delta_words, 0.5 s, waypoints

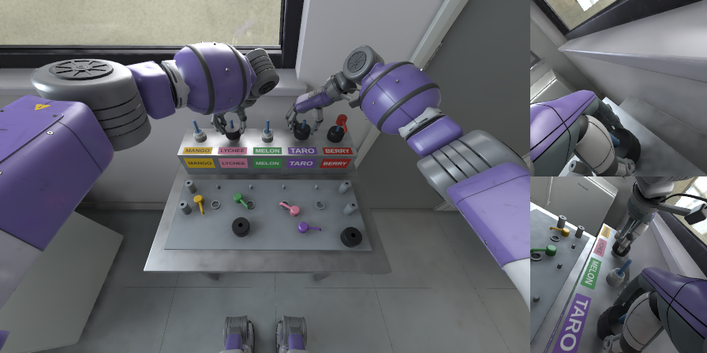R 119 398 460, 0 100 0, -97 0 26, 42, tips 14 17 124, 21 74 125, 4 75 125, -12 68 122. L -104 398 467, 1 100 1, 94 0 -34, 43, tips 16 -17 124, 21 -75 125, 4 -75 125, -12 -69 121. Base. Head 0 55. Camera 546, 0 82 57, 100 0 0

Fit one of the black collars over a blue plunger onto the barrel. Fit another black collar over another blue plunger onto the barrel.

R right 1 down 3 away 2 cw 19 close 15t501517497i499490498m500492498r500500500 L right 3 down 4 near 1 cw 21 close 15t501482497i500511498m500507498 B500500500 E500500
